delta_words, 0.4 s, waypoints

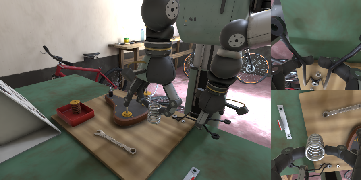R 48 212 354, -1 100 0, -70 0 71, 29, tips 0 -26 129, 23 82 144, 0 21 130, -23 78 145. L 241 336 461, -3 98 17, -71 10 -70, 6, tips 0 13 128, 23 -102 129, 0 -11 131, -23 -102 129. Base. Camera 368, 0 40 92, 100 0 0

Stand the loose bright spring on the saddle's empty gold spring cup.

R left 38 up 17 away 71 tipaway 0 close 15t500505498i500499500m500492497r500500500 L right 0 tipaway 0t500499501i500500500m500500499r500499500 B500500500
